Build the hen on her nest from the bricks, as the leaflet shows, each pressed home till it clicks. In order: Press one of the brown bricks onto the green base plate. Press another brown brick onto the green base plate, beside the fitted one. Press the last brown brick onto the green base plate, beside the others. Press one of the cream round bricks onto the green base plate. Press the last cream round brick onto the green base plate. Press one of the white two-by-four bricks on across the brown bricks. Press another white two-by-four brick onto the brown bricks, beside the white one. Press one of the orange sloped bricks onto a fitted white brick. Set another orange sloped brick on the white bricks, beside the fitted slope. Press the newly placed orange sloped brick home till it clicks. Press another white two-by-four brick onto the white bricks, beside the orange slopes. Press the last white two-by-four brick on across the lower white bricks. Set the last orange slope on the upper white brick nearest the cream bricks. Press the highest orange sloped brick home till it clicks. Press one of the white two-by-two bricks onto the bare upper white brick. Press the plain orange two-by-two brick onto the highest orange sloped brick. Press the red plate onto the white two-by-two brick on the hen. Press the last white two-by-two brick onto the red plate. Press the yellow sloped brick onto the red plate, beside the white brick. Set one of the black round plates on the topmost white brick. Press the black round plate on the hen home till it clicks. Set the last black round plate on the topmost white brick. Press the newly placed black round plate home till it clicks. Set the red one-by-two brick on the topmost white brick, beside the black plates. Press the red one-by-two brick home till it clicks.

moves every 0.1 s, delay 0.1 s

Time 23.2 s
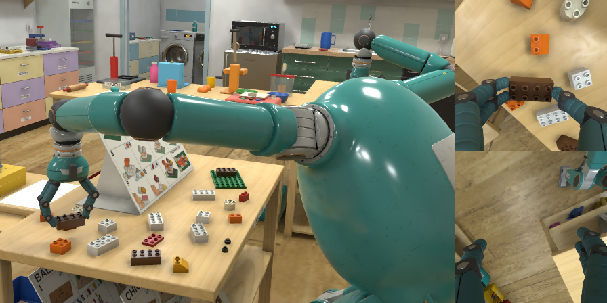C516 R614579663500600500439500421126t500425646i512574647m488574647e678545633 L420620514499600500585501553057t500537645i512462646m488462646e469546460

L554496524500504499500
L552497529500505499500
L550498534500505499500
L546499538500505499500e486503521
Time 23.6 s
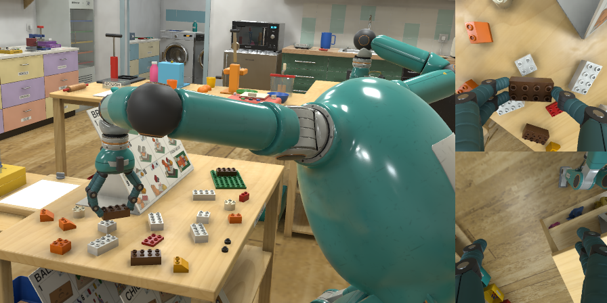C516 R613579663500600500439500421126t500425646i512574647m488574647e678545633 L444617525499600500588501547057t500537645i512462646m488462646e472544457

L543499542500505499500
L540499544500505499500
L539500547500505499500
L536500549501505500500
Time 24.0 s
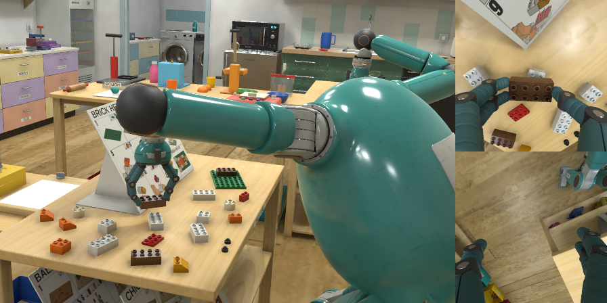C516 R613579663500600500439500421126t500425646i512574647m488574647e678545633 L463617543500600500591501541057t500537645i512462646m488462646e464547469

L534501550501506500500e484509556
L533501551500506500500e487507560
L532500552500505500500e493507563
L530501552500505499500e499507563
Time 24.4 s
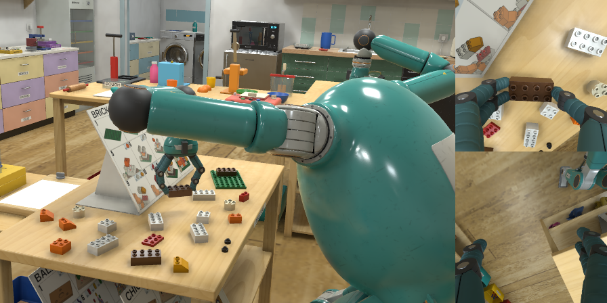C516 R613579663500600500439500421126t500425646i512574647m488574647e677545633 L477617564499600500595501533057t500537645i512462646m488462646e456551493

L529501552501505499500
L529501553501505500500
L528501553501505500500
L527501554501505500500
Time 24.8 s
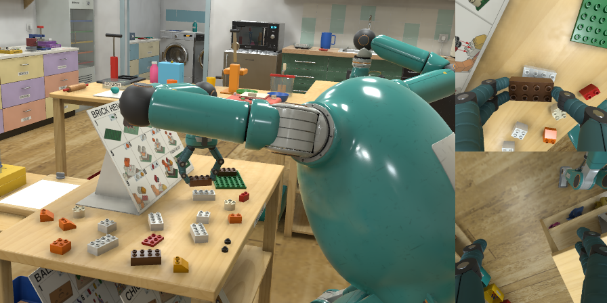C516 R613579663500600500439500421126t500425646i512574647m488574647e678544633 L490617587500600500597500526057t500537645i512462646m488462646e457554520

L526501553501505500500
L526502552500505500500
L525503550500505500500
L521503543501504500500
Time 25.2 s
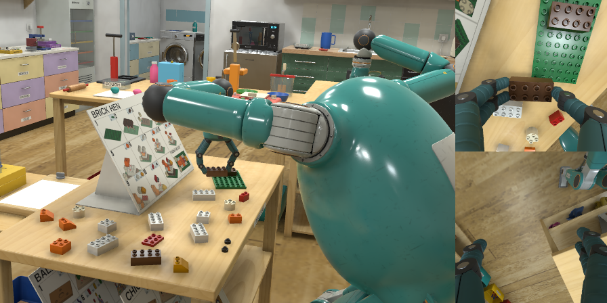C516 R613579663500600500439500421126t500425646i512574647m488574647e678544633 L501618611500600499598500518057t500537645i512462646m488462646e466557545

L516503535501503500500
L511503524501502501500
L507503515
L503502507501501500500
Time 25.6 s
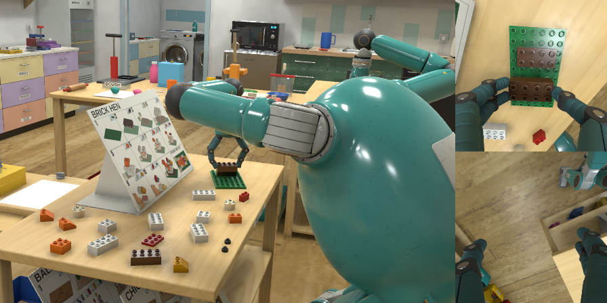C516 R613579663500600500439500421126t500425646i512574647m488574647e678544633 L508620626500600499599501514057t500537645i512462646m488462646e477558559

L500501502
hold
hold
L500505500
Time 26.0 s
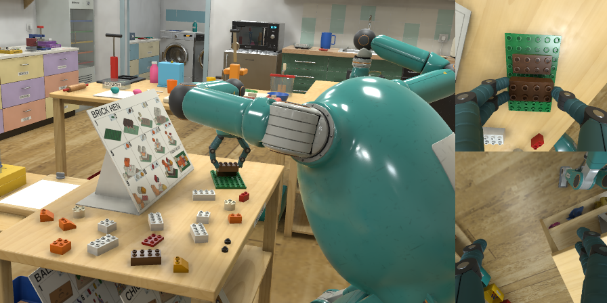C516 R613579663500600500439500421126t500425646i512574647m488574647e678544633 L509620628500600500599500513057t500537645i512462646m488462646e478559560

L500511500
L500513500
L500511501
L500509502
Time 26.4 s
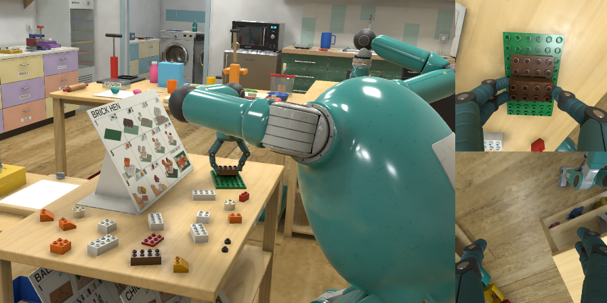C516 R613579663500600500439500421126t500425646i512574647m488574647e678544633 L509624628499600500599501513057t500537645i512462646m488462646e478560560

L501507502
L500504501
L498503500
L499505499
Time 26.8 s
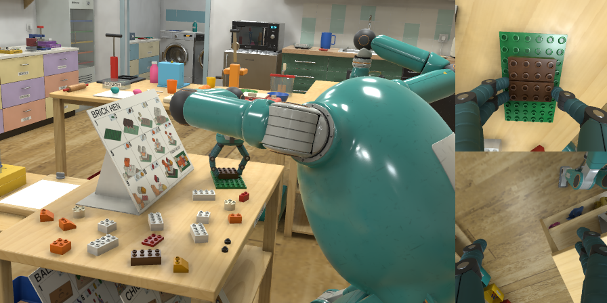C516 R613579663500600500439500421126t500425646i512574647m488574647e678544633 L509627629500600500599500513057t500537645i512462646m488463646e479562560

L500509498
L501515497499500500500
L501520497498500500500
L501518497
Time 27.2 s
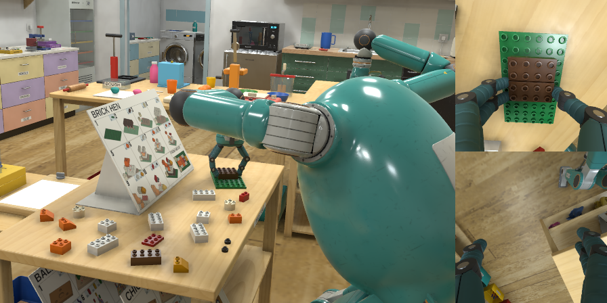C516 R614579663500600500439500421126t500425646i512574647m488574647e678544633 L509628629499600501599501513057t500537645i512463646m488463646e479563560

hold
hold
L500508499t500487498i500510499m500510499
L500501500t500501500i500500501m500501500
L500501501t500501500i500499500m500499500
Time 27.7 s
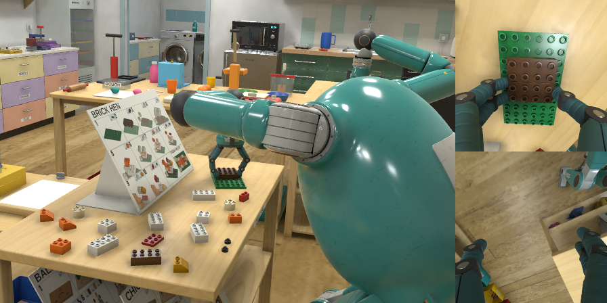C516 R614579663500600500439500421126t500425646i512574647m488574647e678544633 L509628629499600500599501513057t500537645i512462646m488462646e479563561

L500501501499500500500t500502500i500498500m500498500
L500500500t500503500i500497500m500496500
L500497499t500506500i500494500m500494500
L499487497i500495500
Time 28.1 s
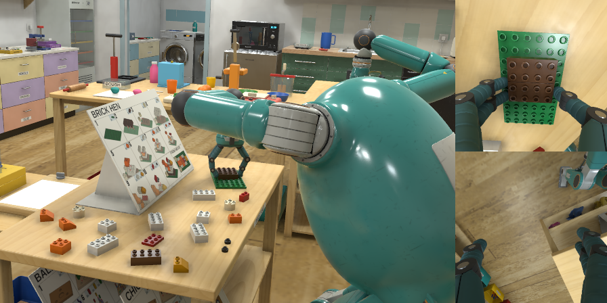C516 R614579663500600500439500421126t500425646i512574647m488574647e678544633 L509628629499600499599501513063t500540645i512460646m488460646e480563561

L497479492i500497500e493484494
L491479474t500505500i500496500m500496500
L485484455m500496501
L481490445m500497501
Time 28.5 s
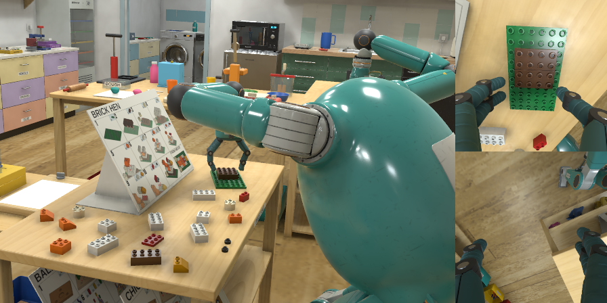C516 R614579663500600500439500421126t500425646i512574647m488574647e678545633 L507621624499600499599501513074t500546645i512455646m488454646e475558557

L480495442500499500500
L479497441
L479498441499499499500
L479499441499499499500
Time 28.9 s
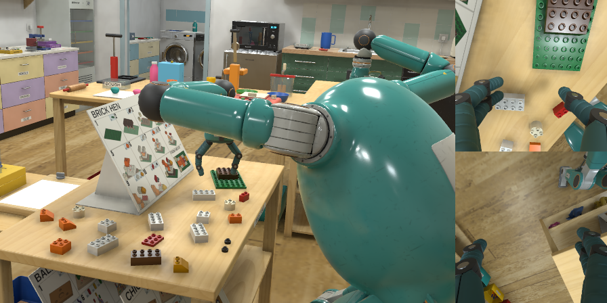C516 R613579663500600500439500421126t500425646i512574647m488574647e678545633 L499618599499600500599501514079t500549645i512452646m488451647e462555535

L480499441e486492440
L480500441
L480500441499499500500
L480500441
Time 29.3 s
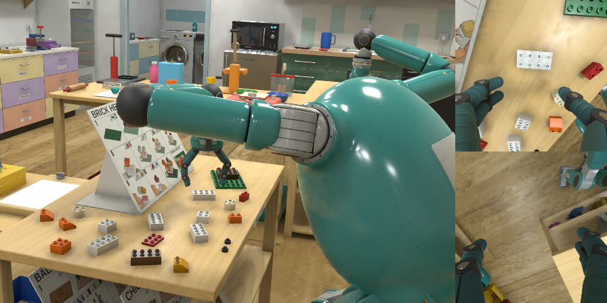C516 R613579663500600500439500421126t500425646i512574647m488574647e678545633 L491617574499600500599501514080t500549645i512452646m488451647e456552508

L479500442500499500500
L479500442
L480500442499499500500
L480500441
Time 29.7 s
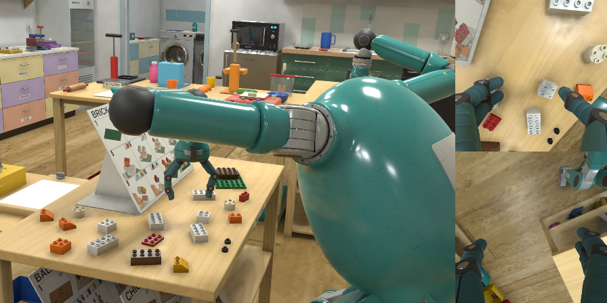C516 R613579663500600500439500421126t500425646i512574647m488574647e678545633 L482617548499600500599501516080t500549645i512452646m488451647e460549477

L480501442
L479501441500499500500
L479501441e552479451
L479501441500499500500e552483460
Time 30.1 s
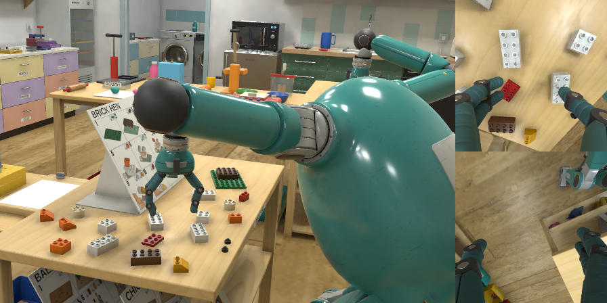C516 R613579663500600500439500421126t500425646i512574647m488574647e678545633 L474617523500600500599500517080t500549645i512452646m488451647e478540450

L481502445
L484503451499499500500
L487504460
L491505474
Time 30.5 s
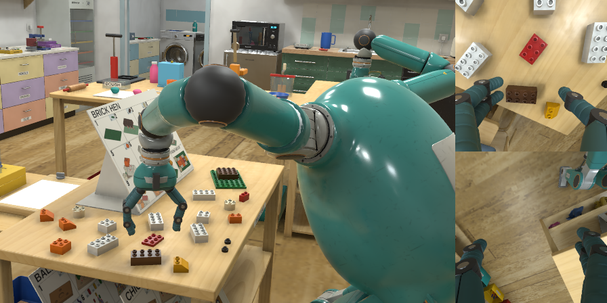C516 R614579663500600500439500421126t500425646i512574647m488574647e678545633 L467618499500600500598500519080t500549645i512452646m488451647e499533437

L494506484
L497504493
hold
hold
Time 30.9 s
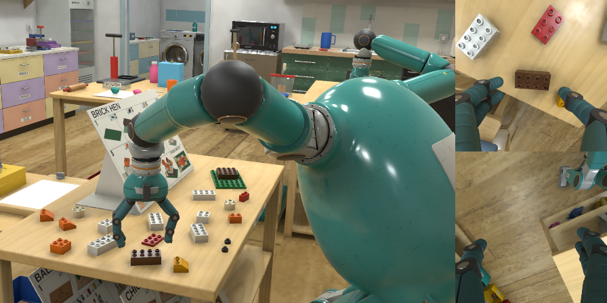C516 R613579663500600500439500421126t500425646i512574647m488574647e678545633 L464620491500600500598500519080t500549645i512452646m488451647e504531435

L501506501500501500500
L502513502500502500500t500499501i500501501m500502500
L501517501500502500500
L501517501500502500500t500495500i500505500m500504500
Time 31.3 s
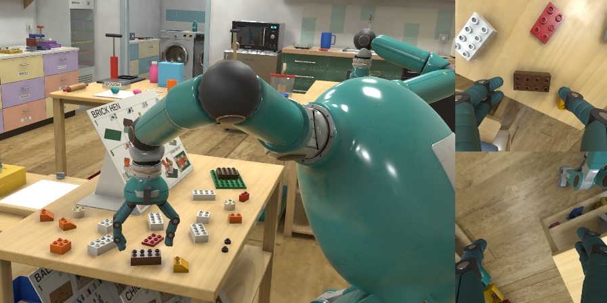C516 R613579663500600500439500421126t500425646i512574647m488574647e678545633 L464623491500600500598500517079t500549645i512452646m488452647e502531436

L500513500m500505500
L500509500i500504500e496505500
L500504500t500501500m500501500
Lt500494500i500507500m500506500
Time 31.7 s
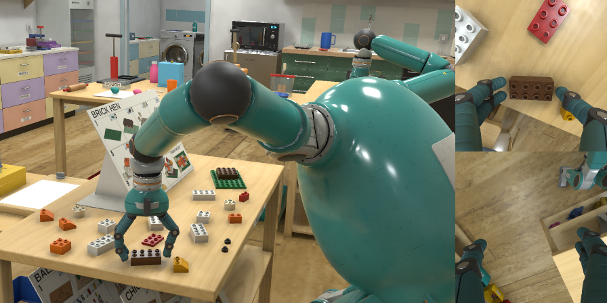C516 R613579663500600500439500421126t500425646i512574647m488574647e678545633 L465629491500600500599500516070t500544645i512457646m488456647e499532437

Lt500497500i500502500m500502500
Lt500492500i500505500m500506500
Lt500495500i500505500m500505500
Lt500495500m500505500
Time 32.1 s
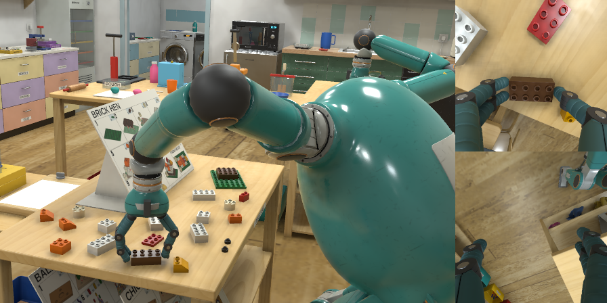C516 R613579663500600500439500421126t500425646i512574647m488574647e678545633 L465629491500600500599500516063t500540645i512461647m488460647e499533437

Li500503500
Lt500486498i500510499m500510499
Lt500476495i500517497m500517497
Lt500474493i500519496m500519496
Lt500474493i500521496m500520496
Lm500521496
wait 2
L500488501
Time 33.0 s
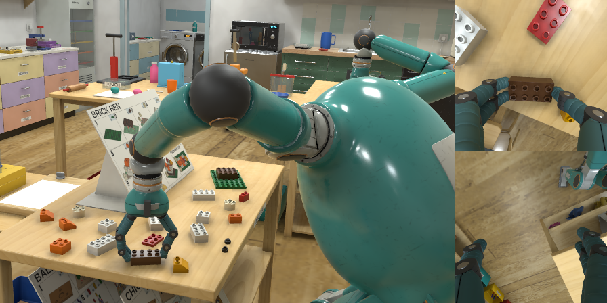C516 R613579663500600500439500421126t500425646i512574647m488574647e678545633 L465629491500600500599500516057t500537645i512462647m488462647e499533437

L502475504
L507466517
L512463532
L517470546
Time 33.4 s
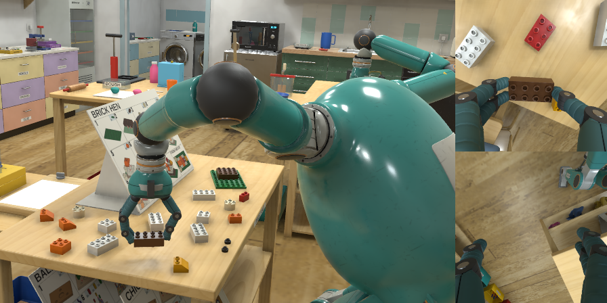C516 R614579663500600500439500421126t500425646i512574647m488574647e678545633 L466618496499600500599501516057t500537645i512462647m488462647e502532436

L520481554
L521489558
L521492558501500499500
L522494558
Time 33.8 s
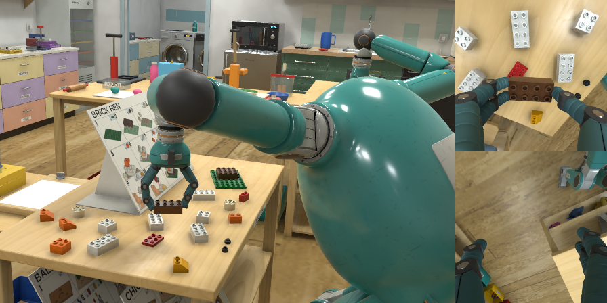C516 R613579663500600500439500421126t500425646i512574647m488574647e678545633 L474610520499600499599501515057t500537645i512462647m488462647e486536445

L522496558e452517559
L522498558e458516567
L522498559e465515572
L522499558501501500500e475513572
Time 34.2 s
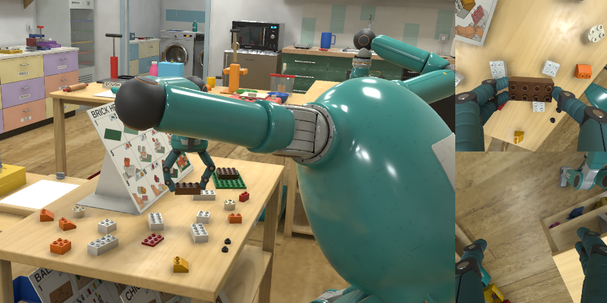C516 R613579663500600500439500421126t500425646i512574647m488574647e678545633 L483608545500600500599500515057t500537645i512462647m488462647e464544469

L522499559e484510574
L522500558e492509572
L522500558e499505570
L522501558
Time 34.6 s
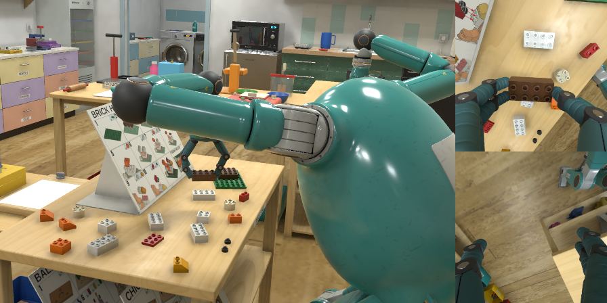C516 R613579663500600500439500421126t500425646i512574647m488574647e677545633 L492608570499600500599501515057t500537645i512462647m488462647e456549501

L522502558
L522504557
L522505557501501500500
L521507557
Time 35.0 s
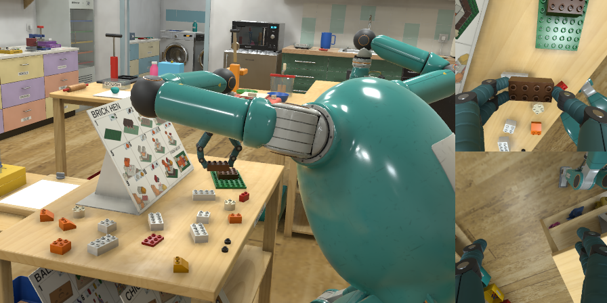C516 R613579663500600500439500421126t500425646i512574647m488574647e677545633 L501609596499600500599501514057t500537645i512462647m488462647e460551530

L520511554e527504548
L515516543
L511520532
L506519518
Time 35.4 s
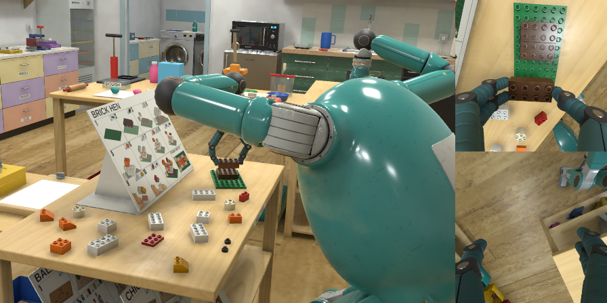C516 R614579663500600500439500421126t500425646i512574647m488574647e677545633 L509615617499600500599501514057t500537645i512462647m488462647e471554551

L502516508
L500509501
hold
hold
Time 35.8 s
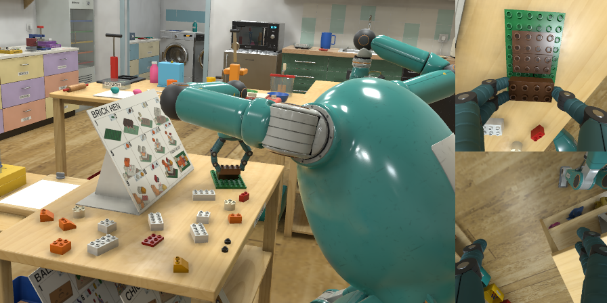C516 R613579663500600500439500421126t500425646i512574647m488574647e677545633 L510620620499600501599501514057t500537645i512462647m488462647e473558555

hold
L500505501500500501500
L500511501
L500512501
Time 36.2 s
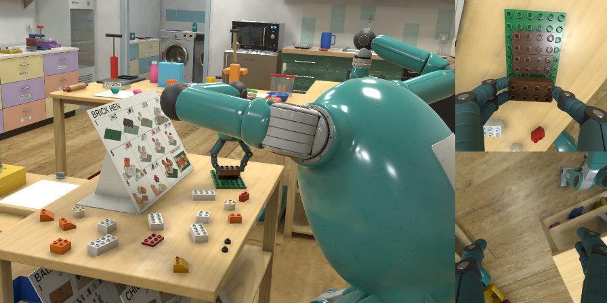C516 R613579663500600500439500421126t500425646i512574647m488574647e677545633 L510622620498600501599501514057t500537645i512462647m488462647e473558555

L499511501
L500510501
L501508501
L500504501
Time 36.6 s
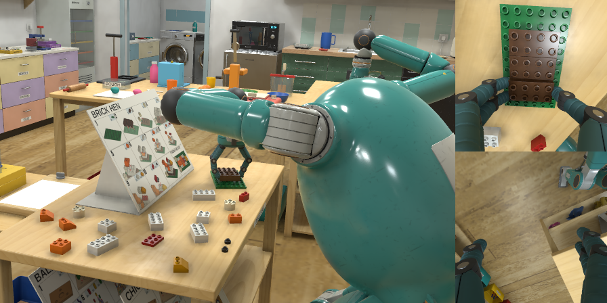C516 R613579663500600500439500421126t500425646i512574647m488574647e677545633 L510626621498600501599501514057t500537645i512462647m488462647e474561555

L498503501
L499505500
L500508498499500500500
L501514497
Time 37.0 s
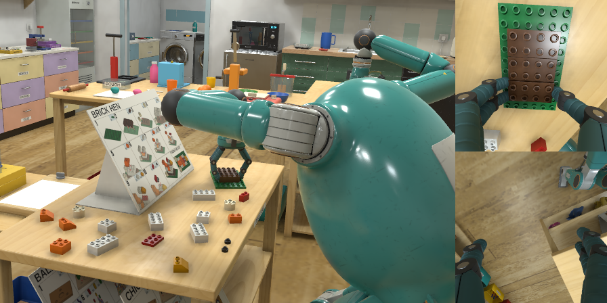C516 R614579663500600500439500421126t500425646i512574647m488574647e678545633 L510627621498600501599501514057t500537645i512462647m488462647e474562555

L501519497498500501500
L501517497
hold
hold
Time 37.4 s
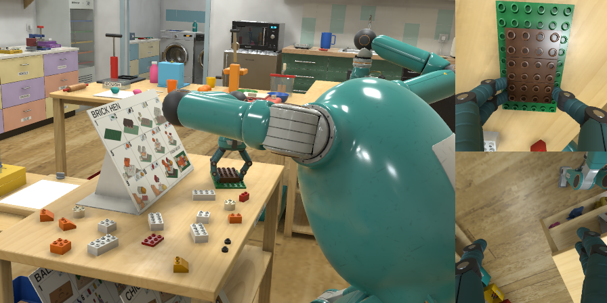C516 R614579663500600500439500421126t500425646i512574647m488574647e677545633 L510628621497600501599503514057t500536644i512461646m488461646e475562556

L500508498t500488498i500511499m500511499
L499501500t500501500i500501500m500501500
L500500501t500501500i500499500m500499500
L500500500t500502500i500497500m500497500
L500499500t500502500i500496500m500496500
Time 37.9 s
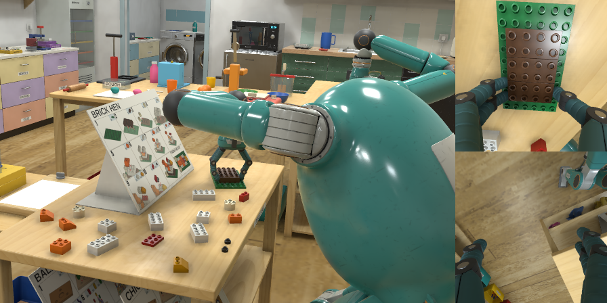C516 R613579663500600500439500421126t500425646i512574647m488574647e677545633 L510628621498600499599503514061t500538645i512460646m488460647e475562557

L500497500t500507500i500494500m500494500
L500486499i500497500m500497500
L500476493500499499500t500495501i500505500m500505500
L499475474500495499500t500488501i500512500m500512500
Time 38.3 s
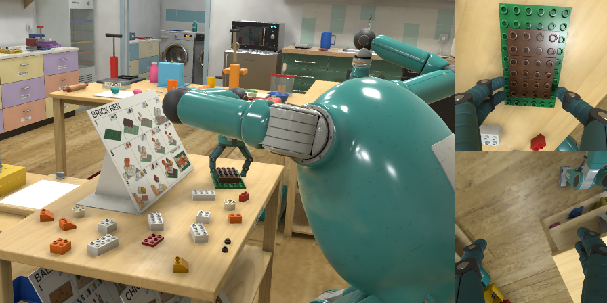C516 R613579663500600500439500421126t500425646i512574647m488574647e677545633 L510624621498600499599502514071t500544645i512456647m488456647e475561556

L499482453500490500500i500512500m500512500
L498489442500485500500t500497500i500503500m500503500
L498496438500482499500t500489498i500508499m500508499
L498499438500480499500t500497500i500502500m500502500
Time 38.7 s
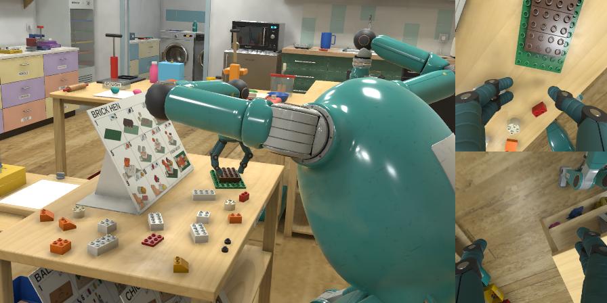C516 R613579663500600500439500421126t500425646i512574647m488574647e678545633 L510617601498600500595502530050t500533646i512466647m488466647e466556544

L498501439500480499500t500491498i500507499m500507499e482494455
L498504447499480499500t500504501i500500501m500500501
L499505457499481499500
L499507471500484499500m500498500
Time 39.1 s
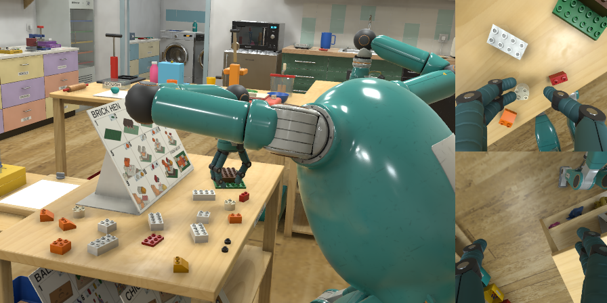C516 R613579663500600500439500421126t500425646i512574647m488574647e677545633 L509617576499600500582500557040t500528645i512470647m488470647e458554524

L499508484500489499500
L500506493499494500500
hold
hold
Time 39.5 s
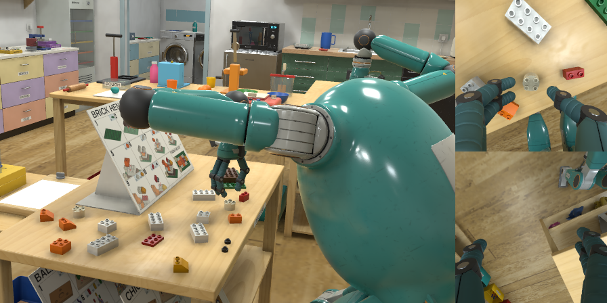C516 R613579663500600500439500421126t500425646i512574647m488574647e677545633 L509620570500600500573500568045t500532646i512469647m488469646e456555517

hold
L501507500
L502514499t500499499i500501499
L502518499t500496499i500504499m500502500
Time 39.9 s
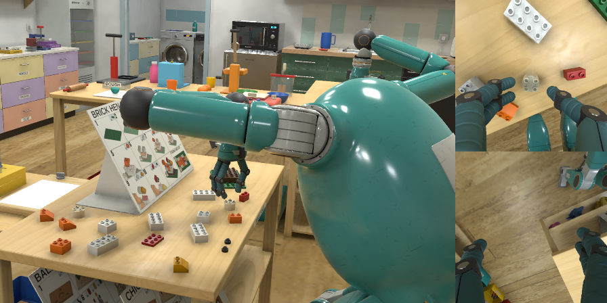C516 R613579663500600500439500421126t500425646i512574647m488574647e677545633 L510622570499600500573500568045t500532646i512469647m488469646e456556518

L500517500t500496500i500504500m500503500
L500513500t500496500i500505500m500504500
L500508500m500504500
L500504500t500498500m500502500
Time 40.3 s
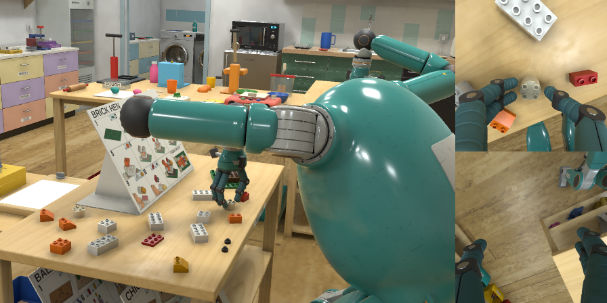C516 R613579663500600500439500421126t500425646i512574647m488574647e677545633 L510628570500600500573500568037t500527645i512474647m488472646e456560518

Lt500492498i500506499m500506499
Lt500499500i500501500m500501500
Lt500495499i500505499m500504499
Lt500498501i500504500m500503500
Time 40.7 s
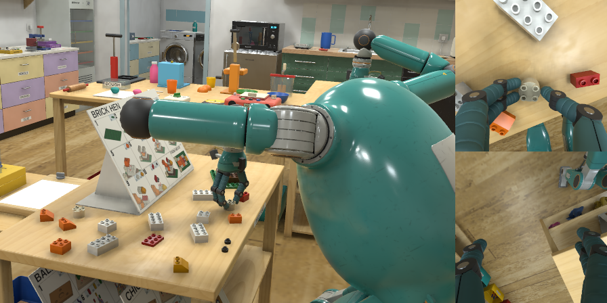C516 R613579663500600500439500421126t500425646i512574647m488574647e677545633 L510629570500600500573500568029t500523644i512478646m488476646e456561518

Lt500497501m500503501
Lt500503501i500498501m500503501
L500501500t500496498i500503499m500503499
L500501500t500486495i500510497m500509497
Lt500483494i500513496m500510497
